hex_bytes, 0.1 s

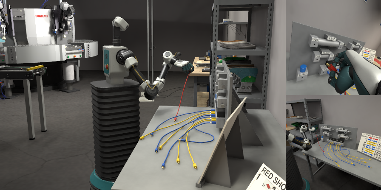R 353 351 2222, 52 84 -12, 51 -42 -75, 0, tips 19 37 106, 22 55 108, 7 45 62, -10 43 56, -22 42 51. Base. Camera 651, 0 22 97, 100 1 0

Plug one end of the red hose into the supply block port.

800800800800800800FFF800800800800800800800800800800800800800800800800800800
